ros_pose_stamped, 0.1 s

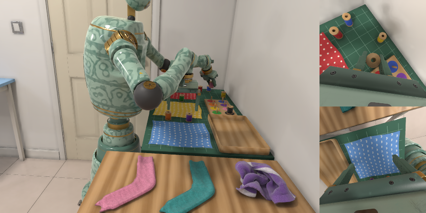R 341 -250 163, 1 0 -100, -100 0 -1, 110. L 579 368 110, 41 41 -81, 69 -72 -1, 33. Base. Camera 270 -1186 521, -3 93 -36, 100 5 4
right_pose: {position: {x: 0.3407, y: -0.2501, z: 0.1632}, orientation: {x: -0.708, y: 0.706, z: -0.002, w: 0.003}}
right_gripper: {position: 0.1100}
left_pose: {position: {x: 0.5789, y: 0.3680, z: 0.1105}, orientation: {x: -0.883, y: -0.356, z: -0.282, w: 0.117}}
left_gripper: {position: 0.0329}
base: {forward: 0.0000, left: 0.0000, turn_left: 0.000}

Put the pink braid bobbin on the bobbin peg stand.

right_pose: {position: {x: 0.3406, y: -0.2502, z: 0.1632}, orientation: {x: -0.708, y: 0.706, z: -0.002, w: 0.003}}
left_pose: {position: {x: 0.5917, y: 0.3287, z: 0.1102}, orientation: {x: -0.907, y: -0.292, z: -0.288, w: 0.093}}
left_gripper: {position: 0.0301}
base: {forward: -0.0001, left: 0.0000, turn_left: 0.000}
